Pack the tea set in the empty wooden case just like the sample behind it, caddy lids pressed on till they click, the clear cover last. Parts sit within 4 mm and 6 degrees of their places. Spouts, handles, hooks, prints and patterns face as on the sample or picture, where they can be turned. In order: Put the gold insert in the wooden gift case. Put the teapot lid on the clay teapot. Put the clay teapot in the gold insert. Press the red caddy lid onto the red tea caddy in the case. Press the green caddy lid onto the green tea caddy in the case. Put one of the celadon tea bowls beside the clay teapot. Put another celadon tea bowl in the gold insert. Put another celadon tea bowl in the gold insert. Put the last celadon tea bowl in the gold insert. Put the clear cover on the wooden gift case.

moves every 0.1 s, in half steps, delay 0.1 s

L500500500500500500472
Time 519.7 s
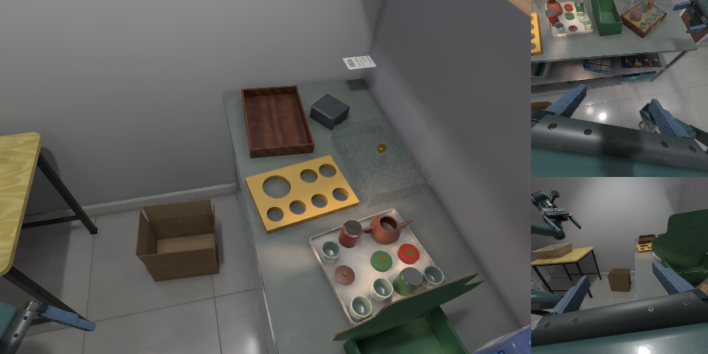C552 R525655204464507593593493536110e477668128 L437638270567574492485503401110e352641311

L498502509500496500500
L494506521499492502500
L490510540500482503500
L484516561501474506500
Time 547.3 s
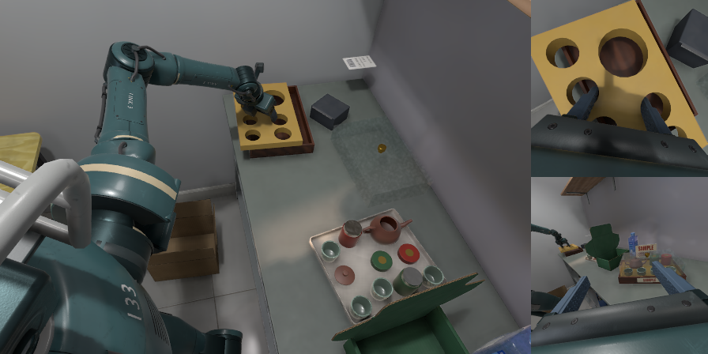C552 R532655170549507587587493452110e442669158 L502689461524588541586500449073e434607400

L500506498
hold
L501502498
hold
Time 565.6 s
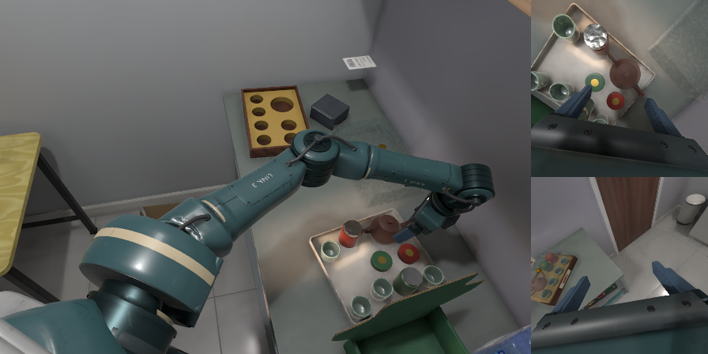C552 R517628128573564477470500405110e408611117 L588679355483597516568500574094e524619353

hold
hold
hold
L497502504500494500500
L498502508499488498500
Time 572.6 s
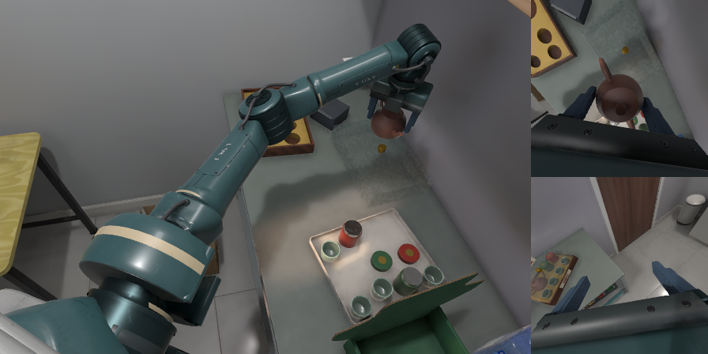C552 R517628129573564477470500405110e408611117 L575641402509598515586500448079e503609369

hold
hold
hold
B499503503
B496508507
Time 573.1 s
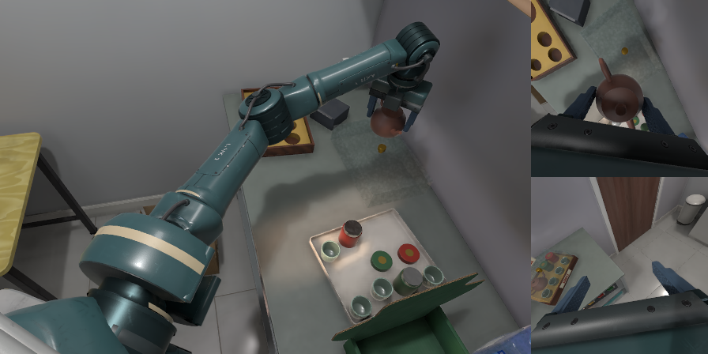C552 R517628129573564477470500405110e408611117 L575640402509598515585500447079e503609369

B493515512
B491520516
B489525520
B488529523
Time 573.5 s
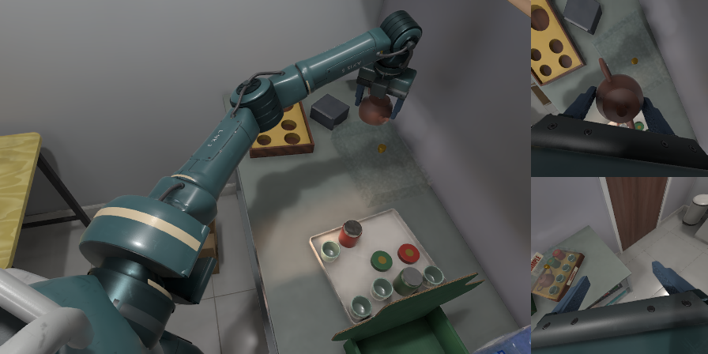C552 R521628139574564480474500403110e412611122 L568641414509598515587500450079e499609377

B486533527
B484535529
B483536530
B484536530
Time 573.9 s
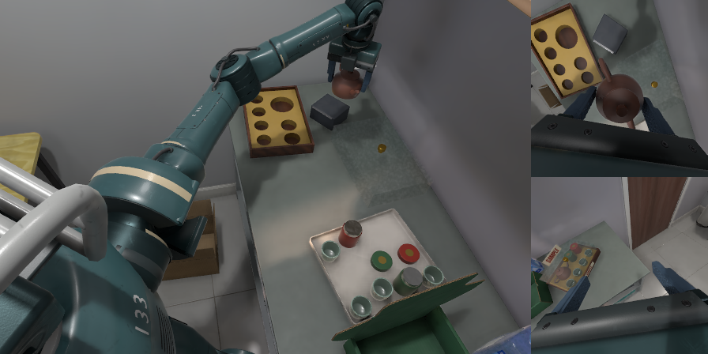C552 R528628162576564486482500402110e420611135 L553641440508598516590500457079e488609396

B484535529
B485533528
B486531526
B488528523
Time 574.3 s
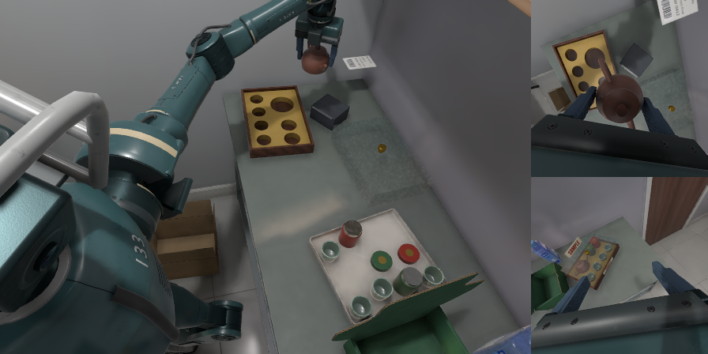C552 R534628186577564492490500400110e429611150 L535640465506598516594500465079e473609416

B490524519
B492518515
B494513511
B497507506
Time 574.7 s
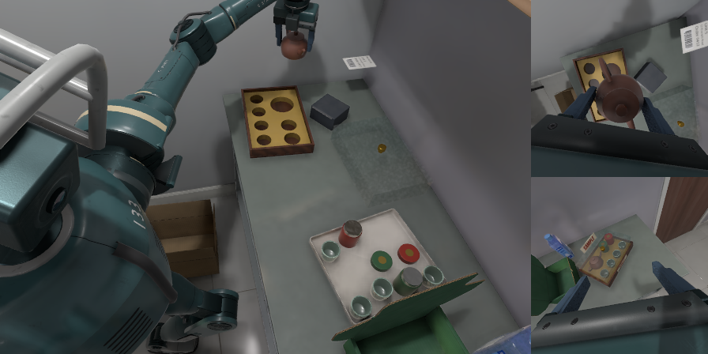C552 R536628202577564496495499400110e434611161 L522641480505599516595500470079e462609429

hold
hold
hold
hold
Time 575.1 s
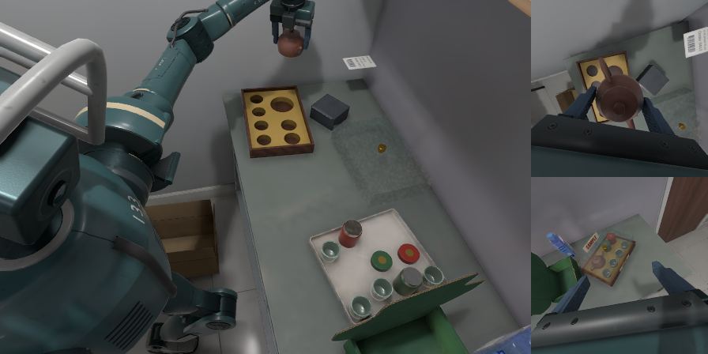C552 R536628203577564497496500400110e435611163 L521640482505598517596500471079e460609431

hold
R500504500 L500502500
R500514500e500512500 L500510500e500512500
R500528500e500528500 L500526500e500528500
R500540500e500540500 L500538498e500540500
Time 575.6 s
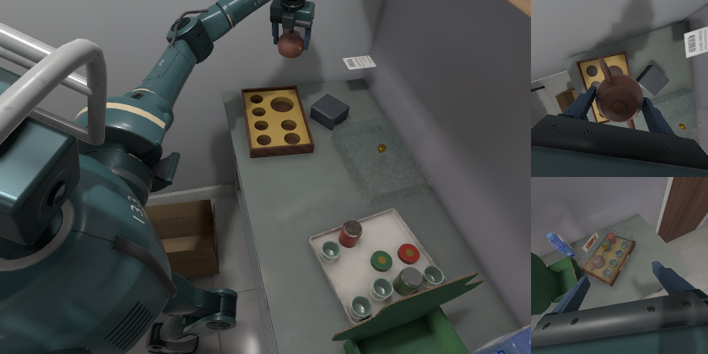C552 R536629203577564497496500400110e435612163 L521642482505598517596500471079e460610431

R500550500e500548500 L500548498e496544501
R500554500e498550500 L500550500e496544501
R500546498e500546500 L498546500e498542500
R500540498e500542500 L500540500e500542500
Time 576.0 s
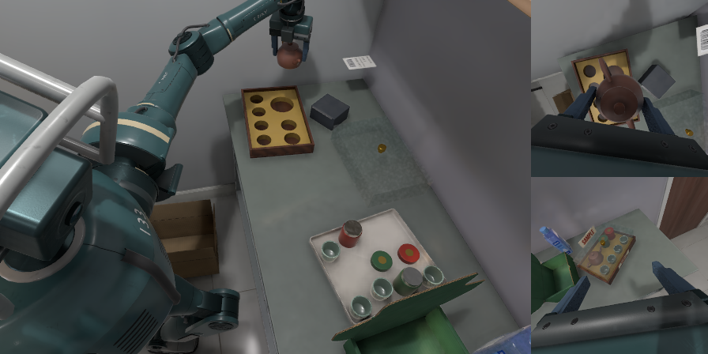C552 R536639203577564497496500400110e434621163 L521652482505598517596500471079e460619431

R500542500e500542500 L500538500e502542500
R500540500e500540500 L500538500e502542500
R500542500e500542500 L500542500e500542500
R500540500e500540500 L500538500e500540500
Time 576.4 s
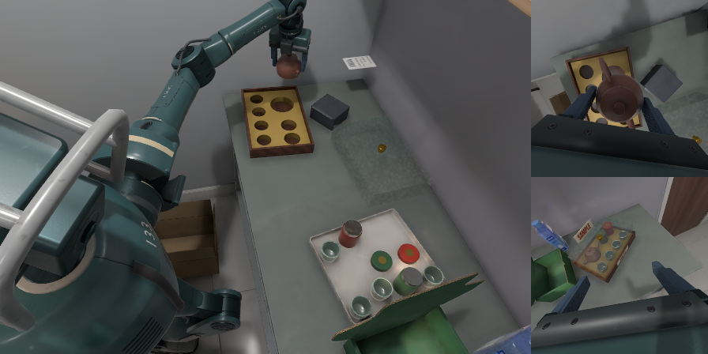C552 R536648203577564497496500400110e434630163 L521661482505598517596500471079e460628431

R500538500e500540500 L500536500e500540500
R500540498e500540500 L500538498e500540500
R500540500e500540500 L500538498e500540500
R500530500e500532500 L500528500e504538499
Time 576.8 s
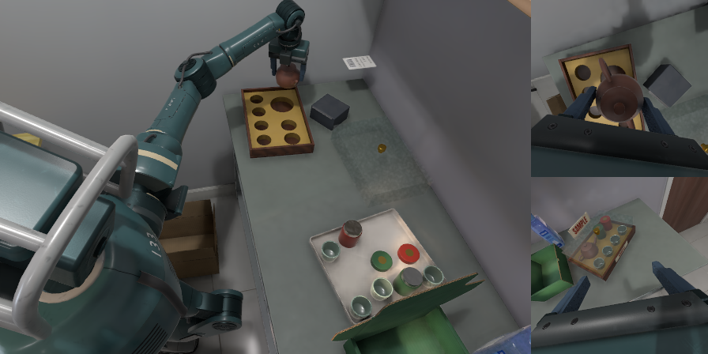C552 R536657203577564497496500400110e434639163 L521669482505598517596500471079e460636431

R500516500e500520500 L500514500e506528499
hold
hold
hold
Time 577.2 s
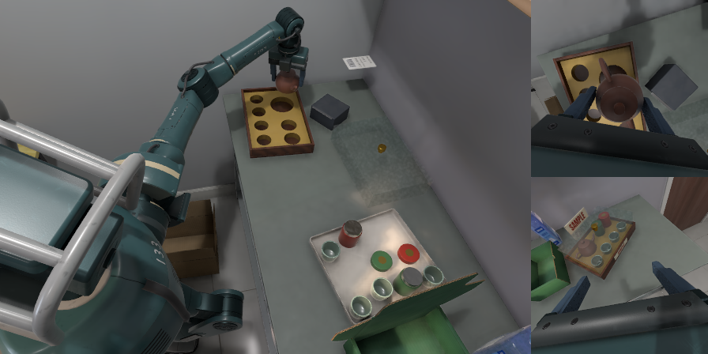C552 R537661203577564497496500400110e435644163 L521673482505598517596500471079e461642431

hold
L498500500
L497504505500506500500
L494512510500512500500
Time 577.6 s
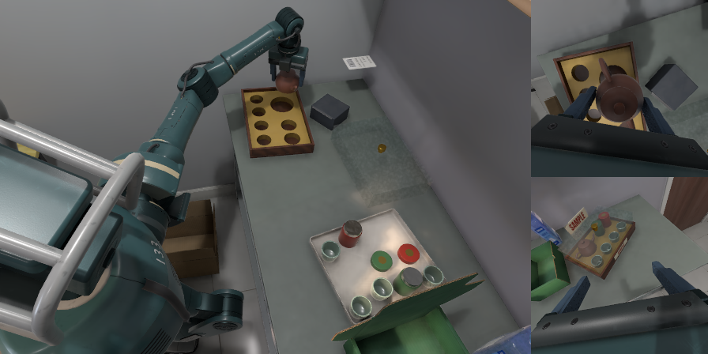C552 R537661203577564497496500400110e435644163 L521674482505598517595500470079e460642431

L489530515500520500500
L484544520500524500500
L487552515500520500500
L492550510500514500500
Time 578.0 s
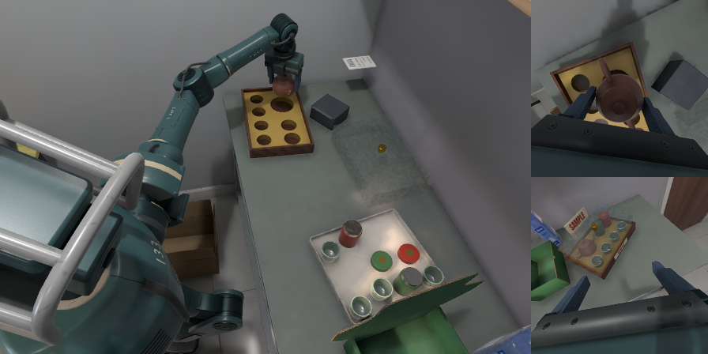C552 R537661203577564497496500400110e435644163 L518681485507598516590500457079e458643432

L497536503
L498520500
L500508500
L500504500
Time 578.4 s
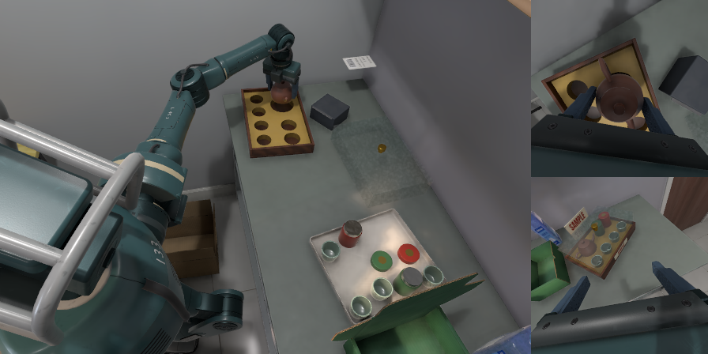C552 R537661203577564497496500400110e435644163 L518688486508598515588500453079e455643432

hold
L500500500
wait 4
L501498498
hold
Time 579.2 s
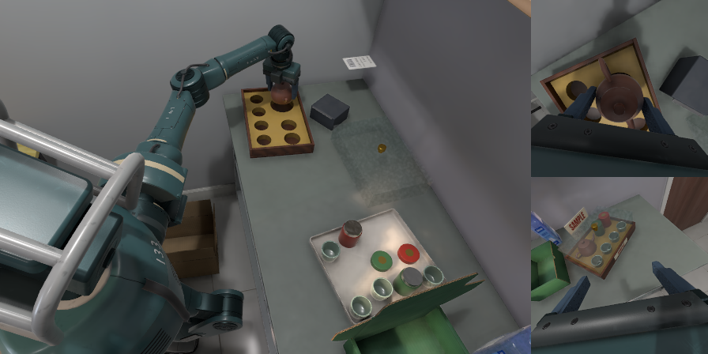C552 R537661203577564497496500400110e435644163 L518688486508598515588500453079e455643432

hold
hold
L501510496
L502522493500500502500
L503528495
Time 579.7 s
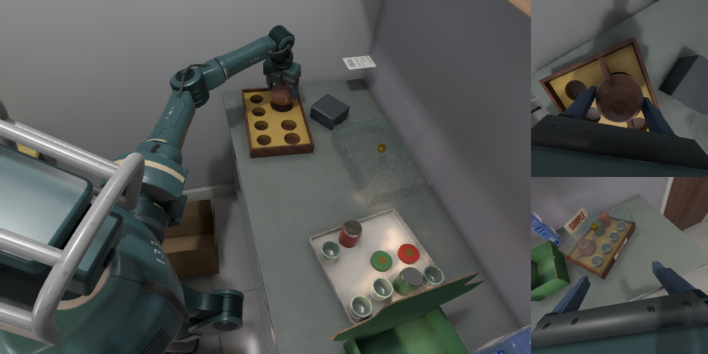C552 R537661203577564497496500400110e435644163 L518689486508598515588500453079e455643432

L501528498
L500528498
L498526500
L500522500
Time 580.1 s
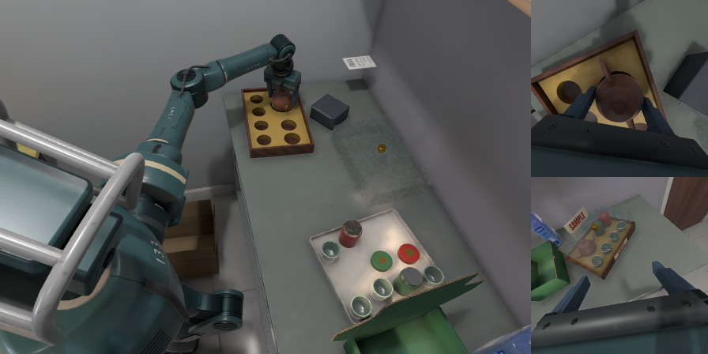C552 R537661203577564497496500400110e435644163 L518695485507598516588501453079e455644432

L500514500
L501506498
hold
hold
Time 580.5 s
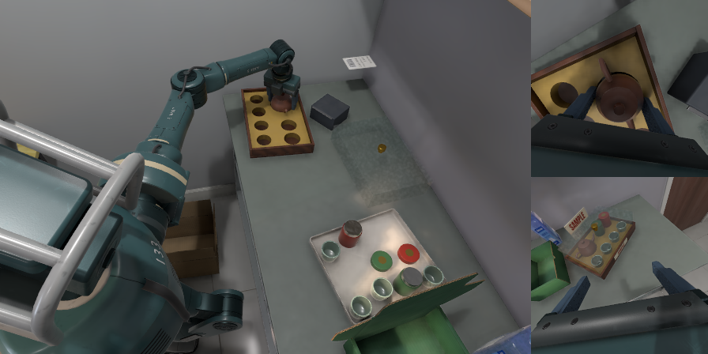C552 R536661203577564497496500400110e435644163 L518698485507598516588501453079e454644432

hold
L500502500500500500510
L500502500500500500508
hold
hold
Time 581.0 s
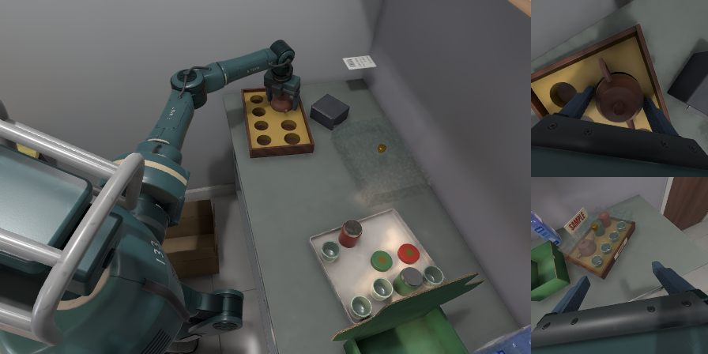C552 R537661203577564497496500400110e435644163 L519699485508598516588501453087e454644432

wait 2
L500500500500500500460
L500500500500500500460
L500500500500500500460
L500500500500500500490
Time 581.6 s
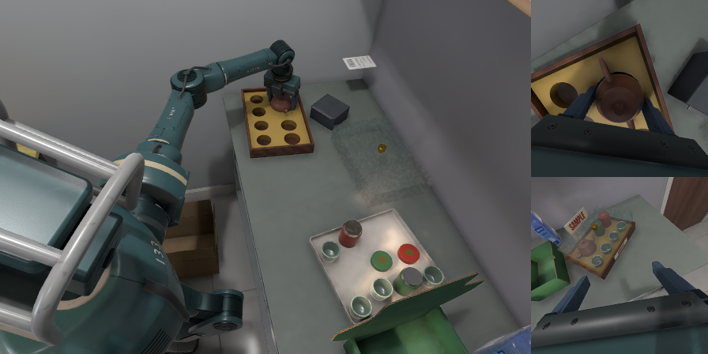C552 R537661203577564497496500400110e435644163 L519699485507598516588501453079e454644432

L500500500500500500490
L500500500500500500490
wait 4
L499500502
L499498502
L499500502
hold
hold
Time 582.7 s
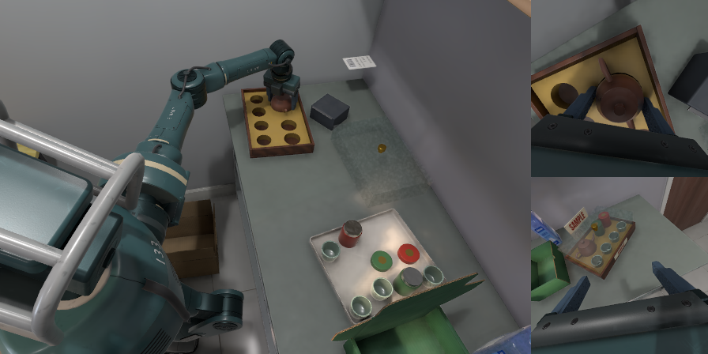C552 R537661203577564497496500400110e435644163 L518699486507598516588501453079e454644432

hold
L500500502500500500510
L500500502500500500508
L500500500
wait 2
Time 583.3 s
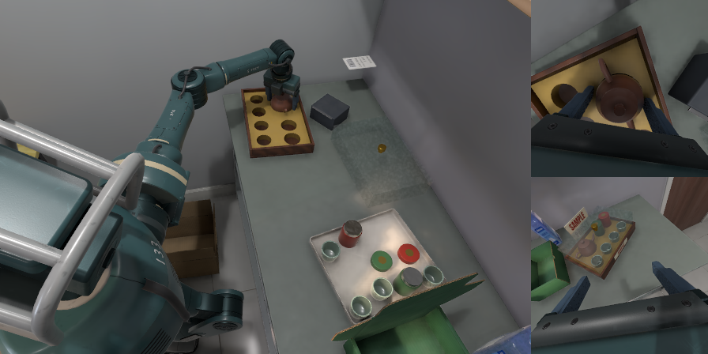C552 R537661203577564497496500400110e435644163 L518699486507598516588501453087e455644432

hold
R500496500 L500496500
R500484500e500484500 L500484500e500484500
R500466500e500468500 L500468500e500466500
R500452500e500454500 L500454500e500456500
